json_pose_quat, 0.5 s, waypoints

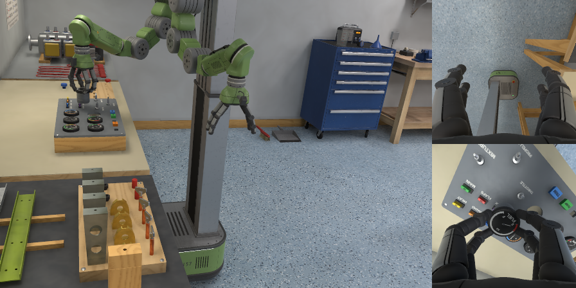R 472 86 151, 0 -1 -100, -64 77 -1, 38, tips 20 -27 145, 18 27 146, -18 27 146, -18 -28 146. L 4 633 168, 0 0 -100, 100 -3 0, 126, tips 18 74 147, 18 -74 147, -18 -74 147, -18 74 147. Base. Camera 486 1888 647, -30 -88 -37, -95 29 9
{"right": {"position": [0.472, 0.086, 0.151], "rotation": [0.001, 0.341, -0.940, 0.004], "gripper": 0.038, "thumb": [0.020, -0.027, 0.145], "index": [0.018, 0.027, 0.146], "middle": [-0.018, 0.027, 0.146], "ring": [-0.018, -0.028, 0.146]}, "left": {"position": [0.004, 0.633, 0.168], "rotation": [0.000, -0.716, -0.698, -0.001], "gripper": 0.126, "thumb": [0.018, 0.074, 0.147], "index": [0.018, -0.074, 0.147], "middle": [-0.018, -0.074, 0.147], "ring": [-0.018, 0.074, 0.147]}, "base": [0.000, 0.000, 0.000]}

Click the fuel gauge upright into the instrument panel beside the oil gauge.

{"right": {"position": [0.432, 0.165, 0.140], "rotation": [-0.001, 0.387, -0.922, -0.001], "gripper": 0.023, "thumb": [0.019, 0.011, 0.127], "index": [0.020, -0.025, 0.113], "middle": [-0.016, -0.026, 0.113], "ring": [-0.016, 0.024, 0.114]}}
